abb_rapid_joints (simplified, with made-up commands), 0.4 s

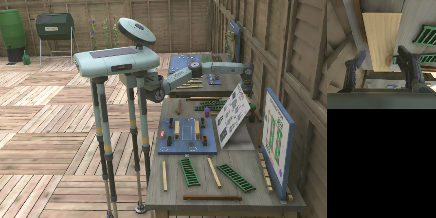R joints -20 105 97 60 90 97 71, 891 -49 84, 10 29 -95, -94 34 0, 81. Torso joints 616. Base. Camera -414 -1923 962, 31 86 -39, 93 -36 -4
MoveAbsJ [-19.6,104.8,97.4,60.2,90.4,97.0,71.2], v10, fine, tool0;
g_MoveTo 81.0;
Set_torso [615.9];
Set_base [0.0,0.0,0.0];

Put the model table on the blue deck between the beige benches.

MoveAbsJ [-19.7,104.6,97.5,60.3,90.5,96.7,71.1], v10, fine, tool0;
g_MoveTo 31.0;
